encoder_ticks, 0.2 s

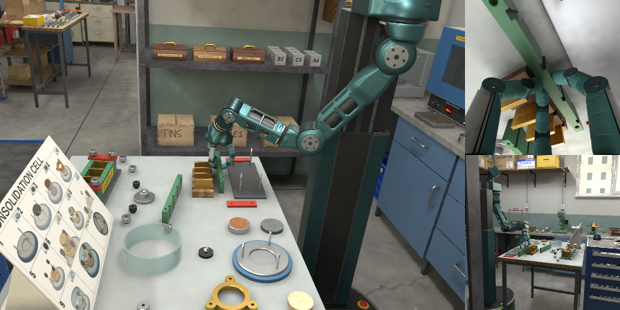R joints 103 27 83 -26 -80 -140, -83 -475 887, 0 0 -100, 83 56 0, 9, tips 0 -7 145, 19 11 151, -7 4 147. Torso joints 712. Base. Camera 1218 -497 1538, -91 5 -42, 3 100 7
3226,2360,2992,1750,1143,454,9,0,-7,145,19,11,151,-7,4,147,712,0,0,2048

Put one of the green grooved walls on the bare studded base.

3225,2364,3025,1752,1111,439,11,0,5,136,-17,-10,123,15,-8,127,712,0,0,2048
